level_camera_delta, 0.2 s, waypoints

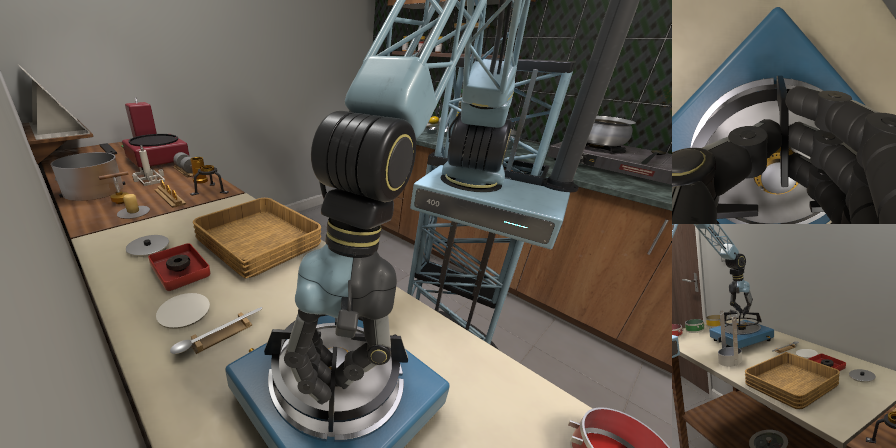R 8 373 301, -9 99 -14, -99 -7 10, 0, tips 0 -12 175, 30 10 177, 0 11 178, -30 11 178. Camera 534, 1 47 88, 100 -3 0

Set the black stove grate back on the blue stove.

R500512501500500501500t500524487i500488495m500485494r500487494
